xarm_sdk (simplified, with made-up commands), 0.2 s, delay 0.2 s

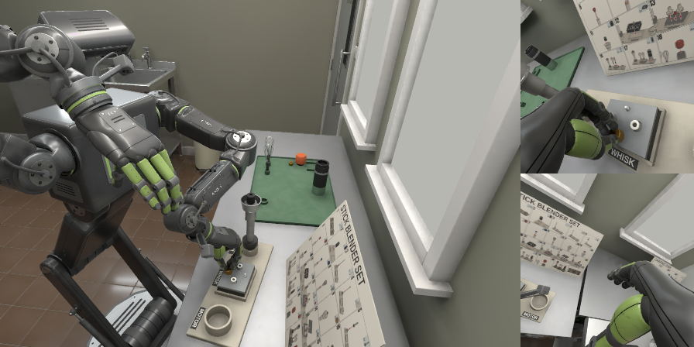R 390 -245 443, 0 0 -100, 100 0 0, 96, tips 15 -12 123, 21 106 124, 4 106 125, -13 107 122, -28 104 102. L 414 -29 73, 0 1 -100, -58 -81 -1, 2, tips 15 -38 125, 24 -56 125, 6 -55 124, -10 -40 66, -21 -39 59. Base. Camera 709 -552 721, -32 80 -51, 92 39 3
right.set_servo_cartesian([390.1, -244.7, 443.3, -180.0, -0.1, 90.0])
right.set_gripper_position(850)
right.move_thumb(15.0, -12.0, 123.1)
right.move_index(21.1, 105.6, 124.2)
right.move_middle(4.0, 106.3, 125.3)
right.move_ring(-12.5, 106.7, 121.6)
right.move_little(-28.1, 104.4, 102.2)
left.set_servo_cartesian([414.4, -29.0, 73.4, -179.6, 0.1, -35.8])
left.set_gripper_position(22)
left.move_thumb(15.0, -37.7, 124.8)
left.move_index(23.8, -55.7, 125.5)
left.move_middle(6.0, -54.6, 123.9)
left.move_ring(-10.4, -40.1, 66.2)
left.move_little(-21.2, -39.2, 59.4)
base.move(0.0, 0.0, 0.0)

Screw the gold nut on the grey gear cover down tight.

right.set_servo_cartesian([391.4, -244.8, 443.0, -179.9, 0.0, 90.0])
left.set_servo_cartesian([414.0, -29.0, 67.5, -180.3, 0.2, -84.4])
left.set_gripper_position(34)
left.move_thumb(15.0, -37.7, 123.8)
left.move_index(24.0, -56.1, 125.7)
left.move_middle(6.4, -57.1, 126.3)
left.move_ring(-10.4, -40.5, 66.0)
left.move_little(-20.9, -39.2, 59.6)
base.move(0.0, 0.1, 0.0)
